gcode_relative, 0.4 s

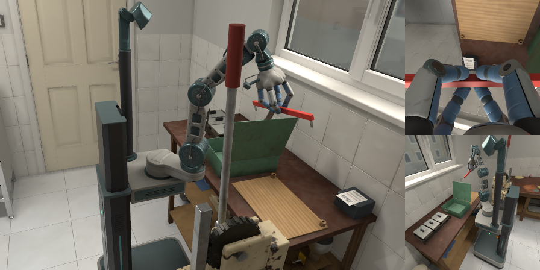R 413 -318 481, 36 -24 -90, 70 71 9, 19, tips 0 -20 156, 21 0 157, 0 17 156, -18 0 155. Base. Camera -342 -1219 915, 40 80 -45, 91 -41 8

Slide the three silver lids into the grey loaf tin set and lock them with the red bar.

G91 G1 X5.4 Y95.3 Z4.0 A4.1 B-1.9 C1.0 S4.0
M100 (index) -0.1 0.0 0.1
M100 (middle) 1.0 0.0 0.0
